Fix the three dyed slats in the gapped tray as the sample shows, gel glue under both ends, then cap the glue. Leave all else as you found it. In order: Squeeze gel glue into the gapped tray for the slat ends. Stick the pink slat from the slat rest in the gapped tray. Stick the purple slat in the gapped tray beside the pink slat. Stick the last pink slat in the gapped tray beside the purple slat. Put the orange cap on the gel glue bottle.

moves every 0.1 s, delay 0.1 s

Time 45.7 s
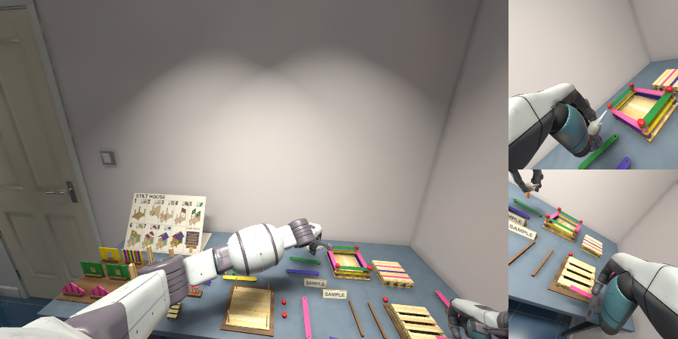C517 R641654342499600499530501595000t524545633i527570636m509554586e613632209 L566647431522595522458529414021t522465653i530424655m506423654e437613355

R490522541501495499500 L452504547485492472500e461498492
R494522524 L452503548486492473500e468496493
R498522507501499500500 L453506546486492473500e475495495
R501514499 L455504544487492474500e483498496
R502505498 L457504543487492475500e496511492
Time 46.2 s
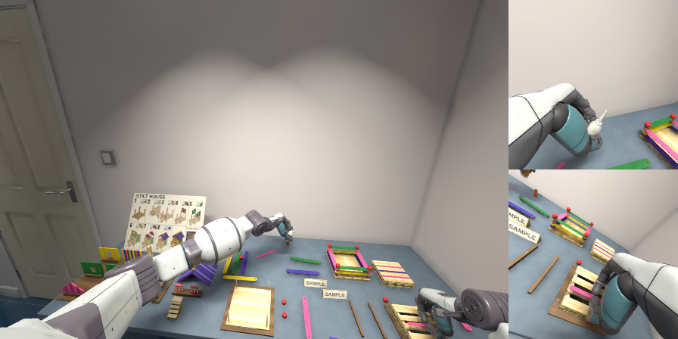C517 R638665357500600500524500597000t524545633i527570636m509554586e608631223 L540648458568573502487516402021t522465653i530424655m506423654e416611351

L461513539488493478500e510523489
L468525532490494481500e519525490
L480535520494496487500e522522491
L493540508
L500535501499499499500
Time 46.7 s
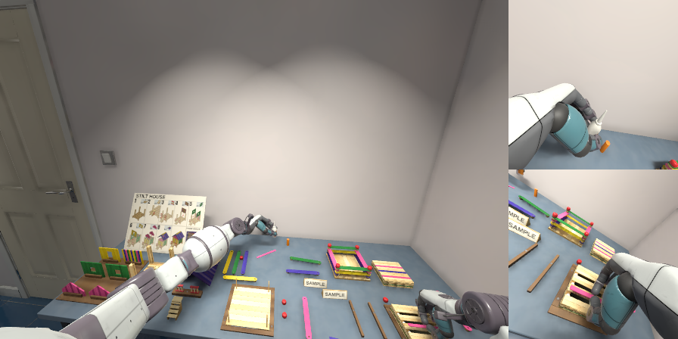C517 R638666357500600500524500597000t524545633i527570636m509554586e608631223 L527660472586551499497503400021t522465653i530424655m506423654e425622346

L502525499
L501516499
L501512499
L501507500
hold
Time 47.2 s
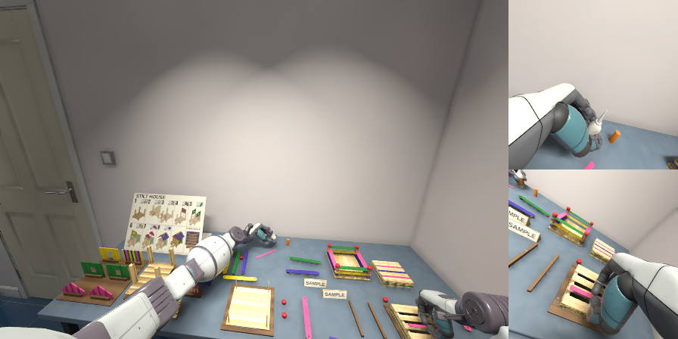C517 R638666357500600500524500597000t524545633i527570636m509554586e608631223 L527668472586551499498502400021t522465653i530424655m506423654e430625345

hold
L500500499
Lt500496499m500502499
Lt500498500i500501500m500501500
Lt500501500i500499500m500499500
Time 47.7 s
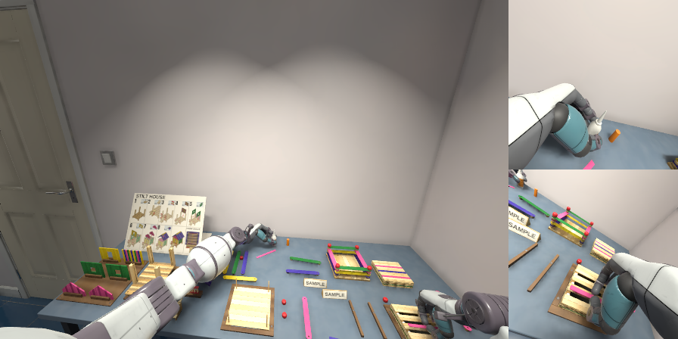C517 R638666357500600500524500597000t524545633i527570636m509554586e608631223 L527669472586551499498502400021t522465653i530424655m506423654e430625345

hold
L500500500t500501500i500499500m500499500
Lt500501500i500499500m500499500
Lt500502500i500497500m500497500
Lt500506500i500493500m500493500
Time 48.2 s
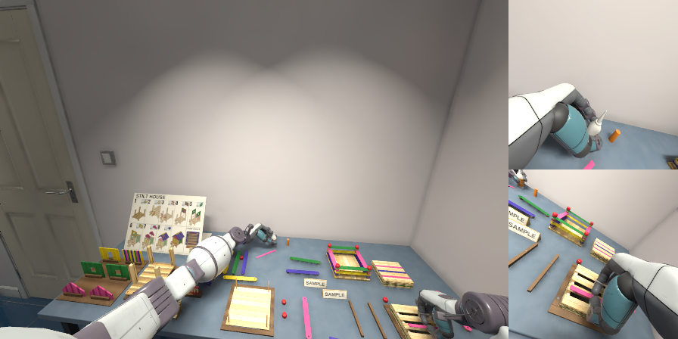C517 R638666357500600500524500597000t524545633i527570636m509554586e608631223 L527669472586551499498502400025t521467653i530422655m506421655e430625345

Lt500508500i500490500m500491500
Lt500505500i500492500m500493500
Lt500501500i500495500
hold
hold
L492493500
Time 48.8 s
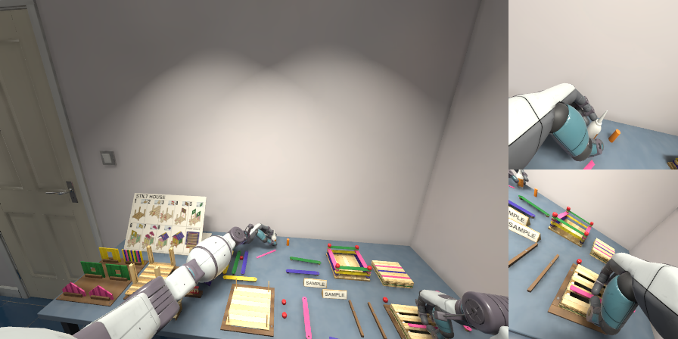C517 R638666357500600500524500597000t524545633i527570636m509554586e608631223 L527669472586551499498502400041t521473653i530411655m506411655e430625345

L483485500
L476476500
L476470500
L480463500
L486458500e470478505
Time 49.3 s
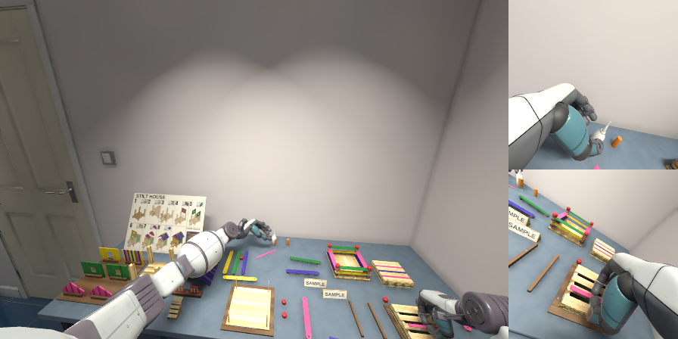C517 R638666357500600500524500597000t524545633i527570636m509554586e608631223 L518658472586551500498502400041t521473653i530411655m506411655e417620345

L490462499
L493472500
L496484500
hold
hold
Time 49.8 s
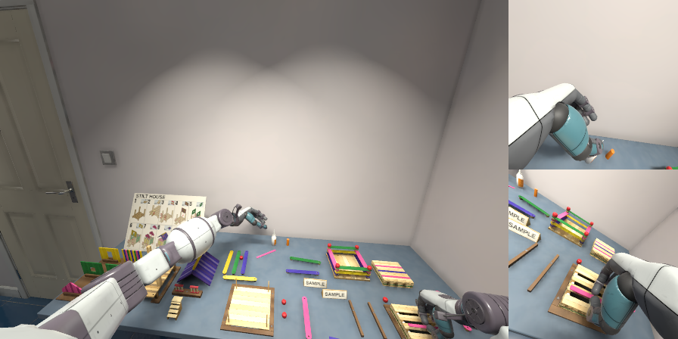C517 R638665357500600500524500597000t524545633i527570636m509554586e608631223 L513643472586551499498502400041t521473653i530411655m506411655e408613347

hold
R499507500
R499513500
R499514500
R500508500
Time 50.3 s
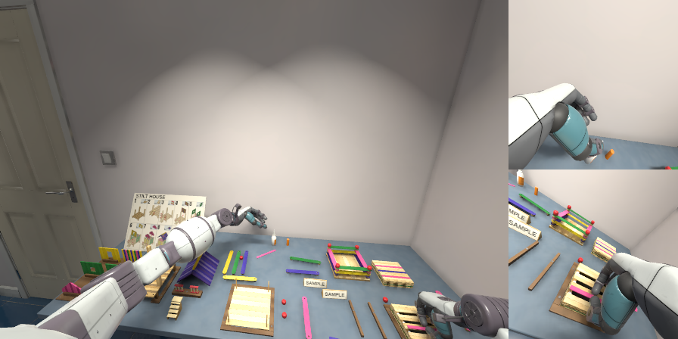C517 R638669357500600500524500597000t524545633i527570636m509554586e607632223 L513643472586551499498502400041t521473653i530411655m506411655e409613347

R500505500
R500504500
hold
R500502500
hold
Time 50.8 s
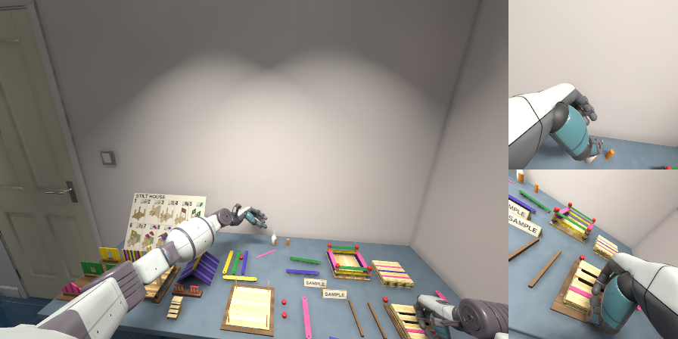C517 R638671357500600500524500597000t524545633i527569635m509554586e606633223 L513643472586551499498502400041t521473653i530411655m506411655e409613347

hold
R500499500
R500497500
hold
R500498500500501500500
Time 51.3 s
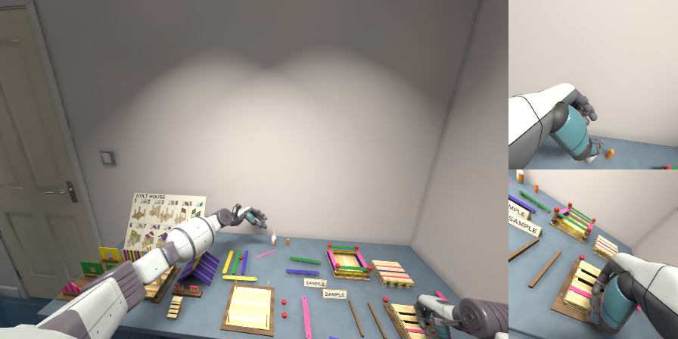C517 R637670357500600500524500597000t524545633i527569636m509554586e606632223 L513643472586551499498502400041t521473653i530411655m506411655e409613347

R500500500
R500502500
R500503500
R500503500
hold
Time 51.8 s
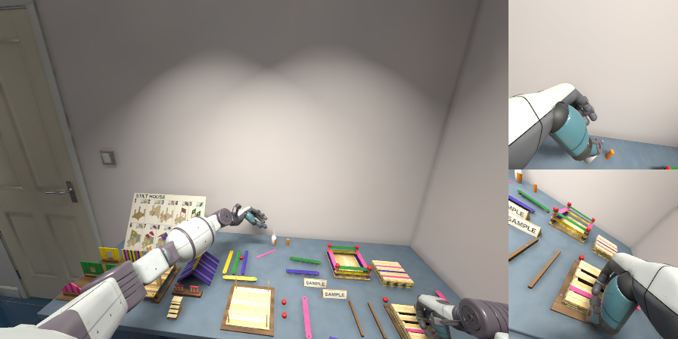C517 R638671357500600500525500597000t524545633i527569636m509554586e606633223 L513643472586551499498502400041t521473653i530411655m506411655e409613347

hold
R500499500
R500497500
hold
hold
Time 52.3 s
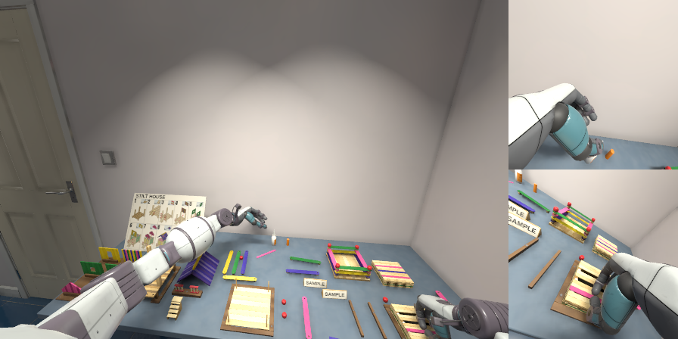C517 R638670357500600500525500597000t524545633i527569636m509554586e606632223 L513643472586551499498502400041t521473653i530411655m506411655e409613347

R500501500
R500502500
R500503500
R500503500
hold
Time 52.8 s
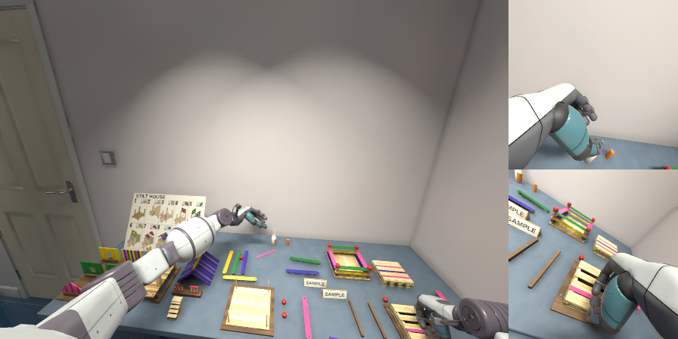C517 R638671357500600500525500597000t524545633i527569636m509554586e606633223 L513643472586551499498502400041t521473653i530411655m506411655e409613347

hold
R499499500
R499497500
R500497500
hold
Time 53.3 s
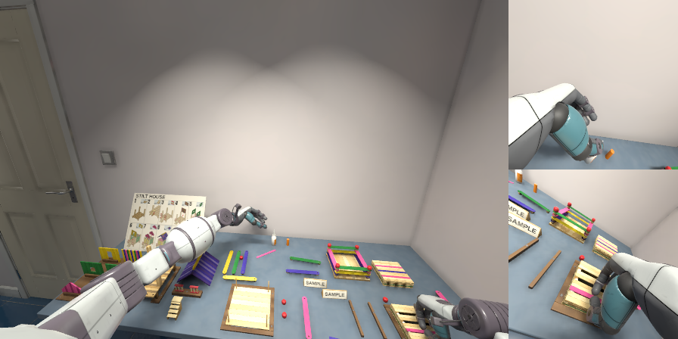C517 R637670357500600500525500597000t524545633i527569636m509554586e606632223 L513643472586551499498502400041t521473653i530411655m506411655e409613347

R500501499
R500502499
R500503500
R500503500
R500502500
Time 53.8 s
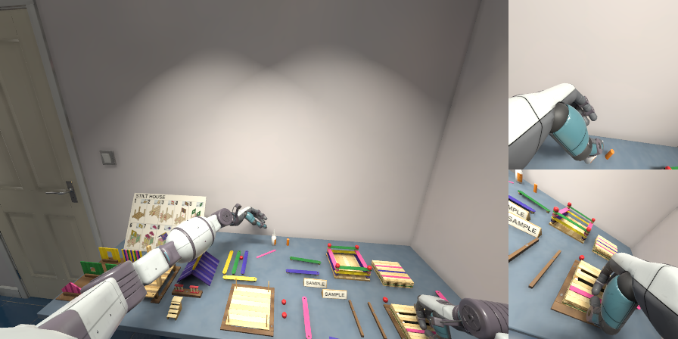C517 R637671357500600500525500597000t524545633i527569636m509554586e606633222 L513643472586551499498502400041t521473653i530411655m506411655e409613347

hold
hold
hold
Rt500502500i500498499m500500499
Rt500501500i500499500m500500499
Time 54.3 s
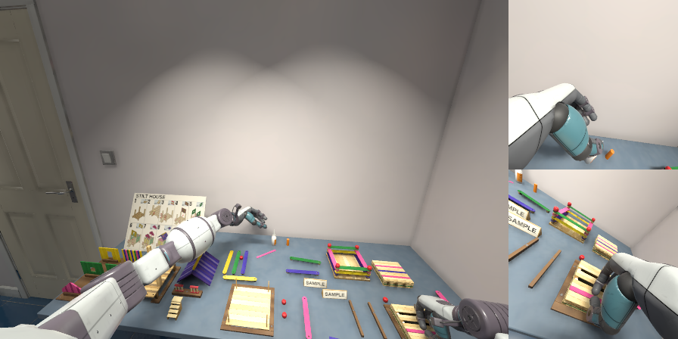C517 R638671357500600500525500597000t524545634i527569635m509554586e606633222 L513643472586551499498502400041t521473653i530411655m506411655e409613347

Rt500499500i500501500m500500501
Rm500500501
Ri500502500
Rt500498500
R500500500t500496500i499504501
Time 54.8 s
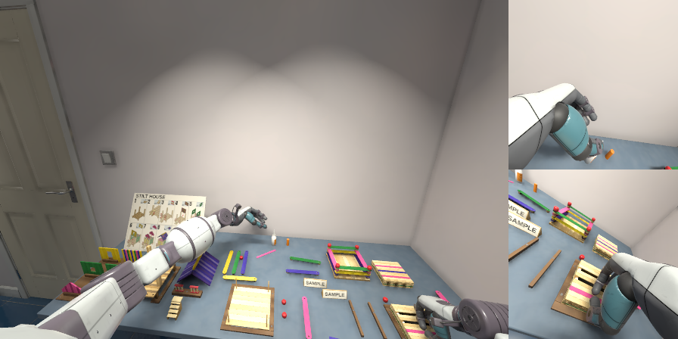C517 R638671357500600500525500597000t524545634i527570635m509554586e606633222 L513643472586551499498502400041t521473653i530411655m506411655e409613347

Rt500494500i499506501
Rt500496500
Rt500499500i499504501
Rt500501500
R500498500
R500495500t501504499i500499500m500500506
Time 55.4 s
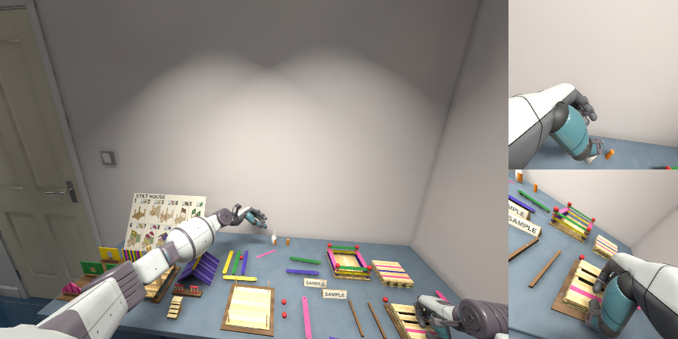C517 R637671356500600500525500597005t524540634i526575635m509554586e606633222 L513643472586551499498502400041t521473653i530411655m506411655e409613347

Rt501506500i501495500
Rt500505500
Rt500503500i501495500
Rt500503500i501495500
Rt500503500i500495500
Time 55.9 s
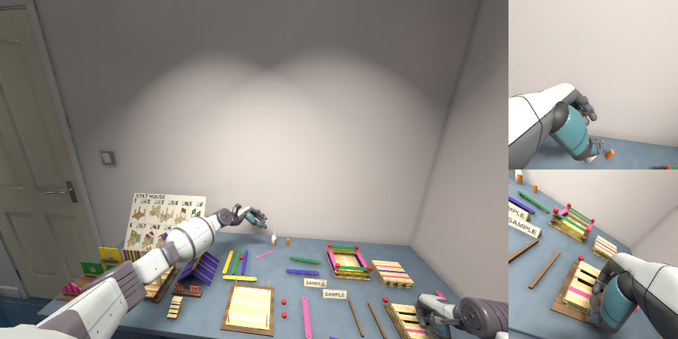C517 R637670356500600500525500597000t524546633i527571636m509554592e606632222 L513643472586551499498502400041t521473653i530411655m506411655e409613347

Rt500504500i500496500
Rt500504500
Rt500501499i500498499
R500502500t500501498i500496498m500500497
R500504500t500501498m500500496
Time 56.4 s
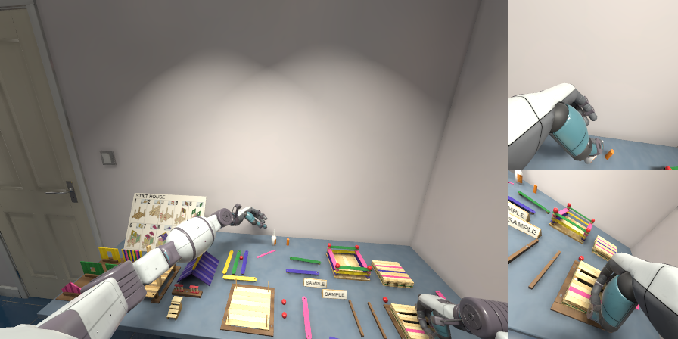C517 R637670356500600500525500597000t524549633i528566636m509554592e606633222 L513643472586551499498502400041t521473653i530411655m506411655e409613347

R500505500t500502499m500500496
R500505500i500498499m500500497
Rm500500497
R500501500
R502492499t501499500i500502500m500500501
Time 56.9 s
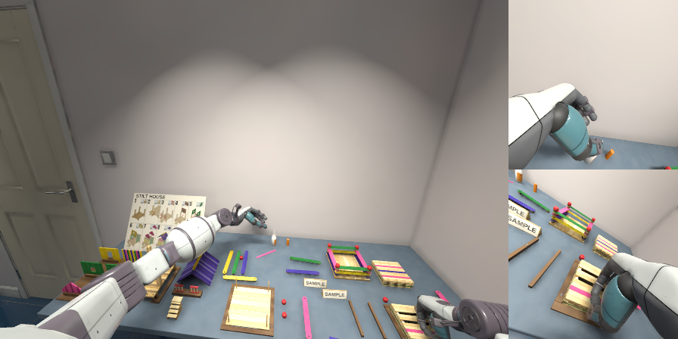C517 R638671357500600500525500597000t524548633i528565635m509554586e606633223 L513643472586551499498502400041t521473653i530411655m506411655e409613347

R507481498t500494500i499509500m500500503
R519472496t500491501i499512500m500502504
R529471493t500492500m500500505
R529476492t500496500
R523481495
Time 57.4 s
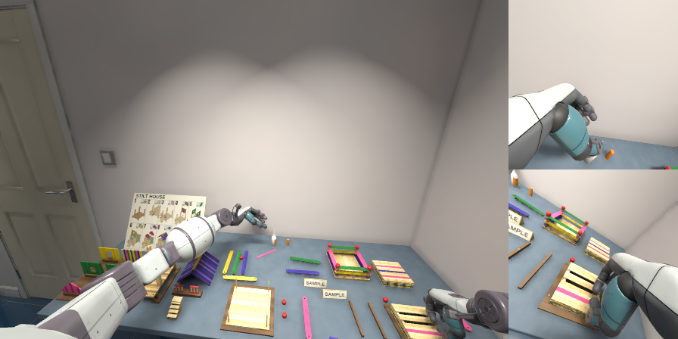C517 R647660354500600500525500597006t524540633i527577635m509555591e612627222 L513643472586551499498502400041t521473653i530411655m506411655e409613347

R512491497
hold
hold
hold
L499499490
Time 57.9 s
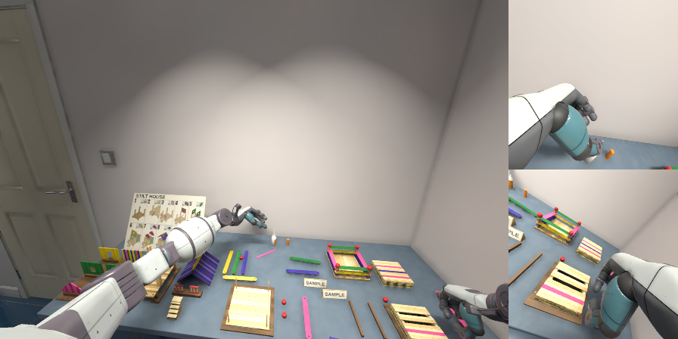C517 R651656353500600500525500597006t524539633i527577635m509554592e613625222 L513643472586551499498502400041t521473653i530411655m506411655e409613347

R500500500 L498500481
L497500479
L498499482
L499499490
hold
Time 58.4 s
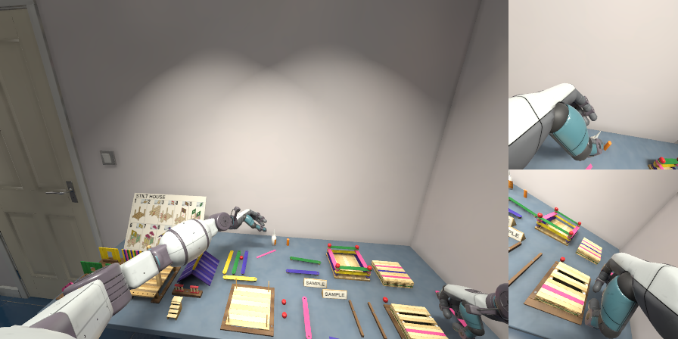C517 R651656353500600500525500597006t524539633i527577635m509554592e614625222 L512643464586551500498502400041t521473653i530411655m506411655e399611343

hold
hold
L500500500
hold
hold
L499500500
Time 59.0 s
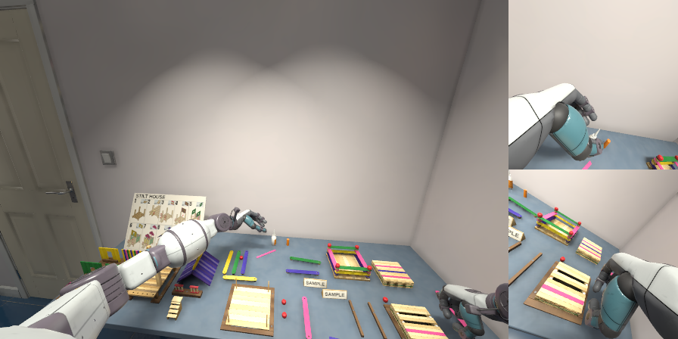C517 R651656353500600500525500597006t524539633i527577635m509554592e613625222 L512643463586551499498502400041t521473653i530411655m506411655e400611343

hold
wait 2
Lt500502500i500498500
Lt500510502i499488502m500511493
Lt500523502i496474502m501529472
Lt500532500i493470500m502530454
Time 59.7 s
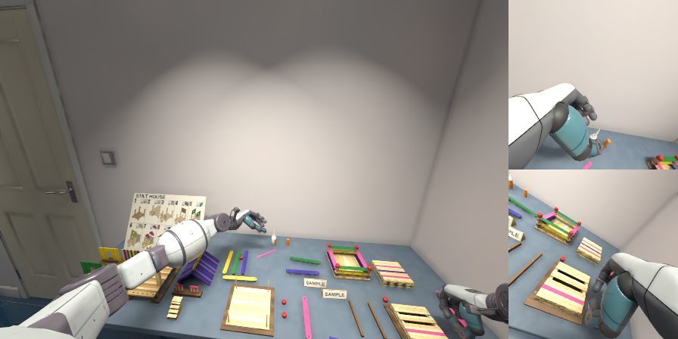C517 R651656353500600500525500597006t524539633i527577635m509554592e613625222 L512643463586551499498502400045t521476654i530407655m506414653e399611343

Lt501526498i493474496m505518455
Lt500519496i496485496m502506469
Lm500502486
Lm500501493
hold
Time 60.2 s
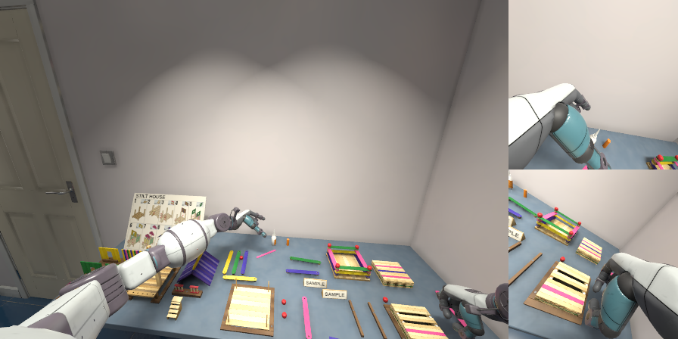C517 R651656353500600500525500597006t524539633i527577635m509554592e613625222 L512643463586551499498502400084t521513652i522371653m509445595e399611343

hold
hold
hold
R487501500 L500503496498497506500t500492502i499508502
R472502499500501500500 L500506492496493512500t500488502i499512502
R458502498500502499500 L499506490495491516500t500486501i500514501
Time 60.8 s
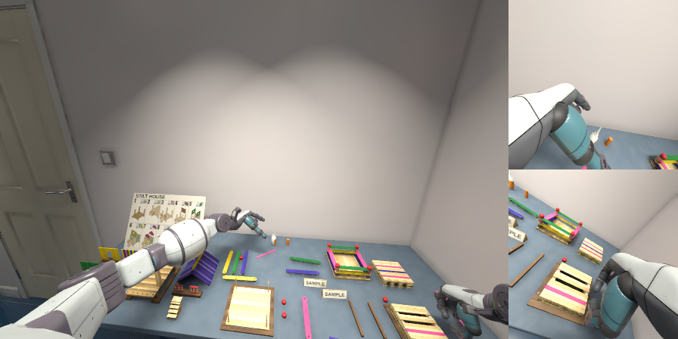C517 R647656353500600500525500597006t524539633i527577635m509554592e613626222 L511644462583556501501500400079t521510653i521375654m509445593e398609343

R450502497500503500500 L498508489494489519500t500488500i500511500
R443504497500503500500 L498509489494488521500t500490500i500510500
R440505498500503500500 L499510489493488522500t500490500i500510499
R437505498499503500500 L499512489493488522500t500491498i500510493
R437504498499503501500 L499511489493487522500t501490491i502510487
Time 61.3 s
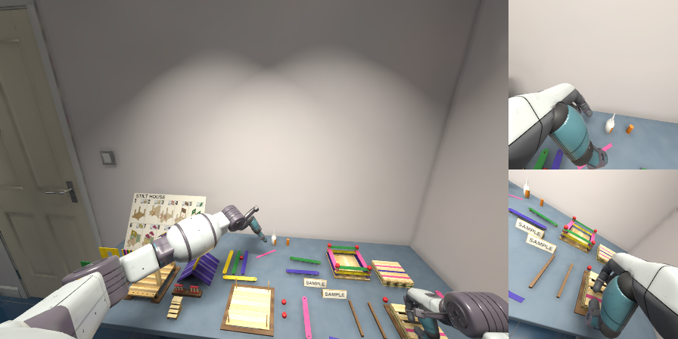C517 R615658352501600500531500595006t524539633i527577635m509554593e601639219 L509650456554584509526493404047t521489653i521398653m509445593e401607347

R439504497500503501500e478516502 L499512488492487522500t502489484i503509483
R443504497500503500500e479514502 L501512488492488523500t503491483i503509488
R455503498500503500500 L501512488492488523500t502493489i502509494
R467502499 L501513488492488523500t500493495i501509498
R482502499 L501512490493489520500t500491498i501510499
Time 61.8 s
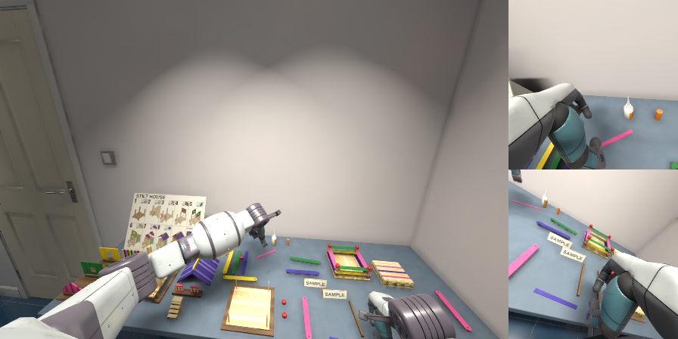C517 R588660351500600501536499593006t524539633i527577635m509554593e591646220 L507657450515599505550497413025t524474634i525413635m509445593e420609353

L502509492494492515500t500492499i501505500
L501506495496496509500t500494499i501505500e520498506
Lt500494500i500504500e509497504
Lt500502500i500501500
R499500500 L500501499499500501500t500502499i500503499m500500497
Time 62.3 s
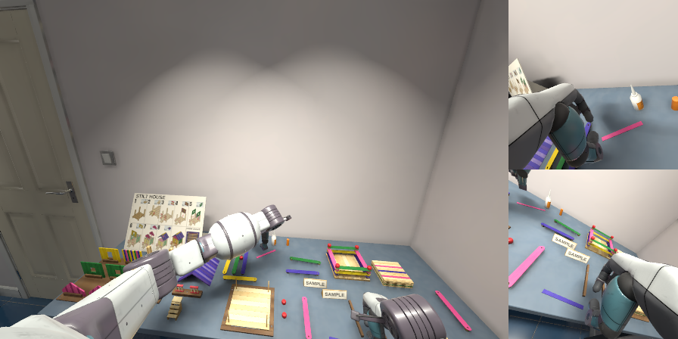C517 R587660351500600500536500593006t524539633i527577635m509554593e590646220 L506660448500600501556501417011t524465633i526422635m509445593e428609356

Lt500501500i500501500m500501500
L501500500500500500500t500497500m500500501
Lt500496501
L500500500t500495500
R494506502 L505506503t500499500i500502500m500500499
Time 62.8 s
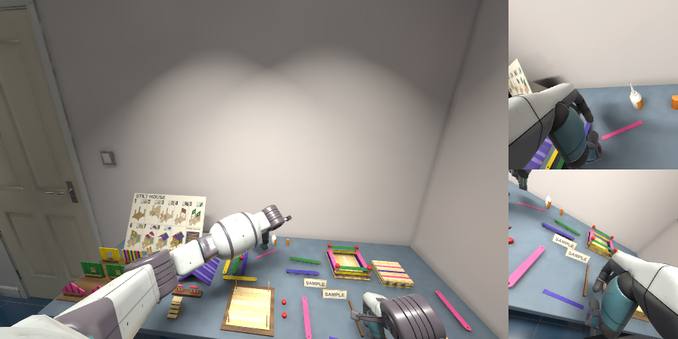C517 R586660351500600500536500593006t524539633i527577635m509554593e590646220 L506660448500600501557501418009t524463633i526422635m509446593e429609356

R485515505e505497502 L513515508t500501500i500500501m499500500
R478524507e505497502 L519525512t500499500i500500501m499500500
R477527508e494503503 L522528514i500499500m500500501
R480527506 L516527511500500500500
R490524503500500500500 L507525505
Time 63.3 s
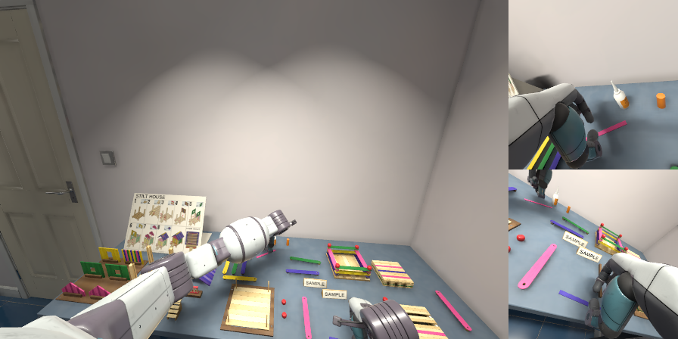C517 R576672354500600500536500593006t524539633i527577635m509554593e588647220 L514672453500600499556500417007t524461633i526423636m508446593e441613355

R497518501 L502518502
R499513500 L501512500
R500509500 L500509500
R501508500 L500509500
R500506500 L500507500
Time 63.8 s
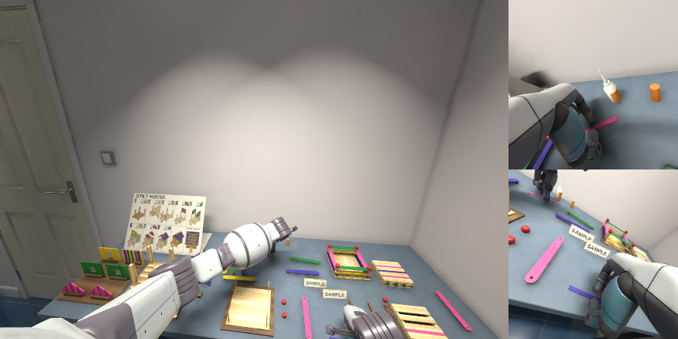C517 R576679354500600500536500593006t524539633i527577635m509554593e586649220 L515679454500600500557500418007t524461633i526423635m508446593e444615354

hold
Ri499501501
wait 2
L500502500
R500502500 L500501500
Rt500504500i500497501 Lt500496500i500503501
Rt500505500i500496501 Li500504501
